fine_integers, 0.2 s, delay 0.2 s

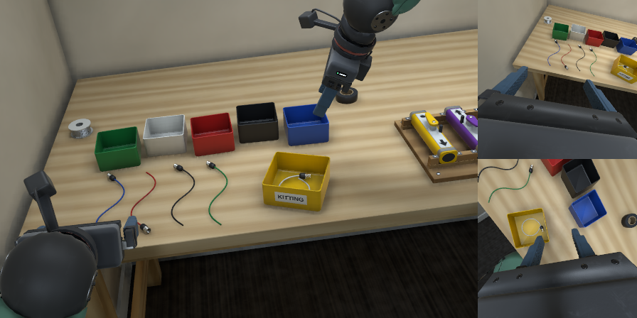R 535 -426 166, 41 -7 -91, 22 -96 17, 55. L 694 36 174, 56 -67 -49, -79 -61 -8, 110. Camera 224 363 635, 44 -69 -57, -87 -49 -9
53453,-42588,16567,29338,3778,6163,5487,69438,3608,17377,21465,-11153,13113,11000

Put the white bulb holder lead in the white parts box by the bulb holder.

53105,-37158,12095,29576,3476,4966,1987,69486,3584,17369,21450,-11159,13124,11000
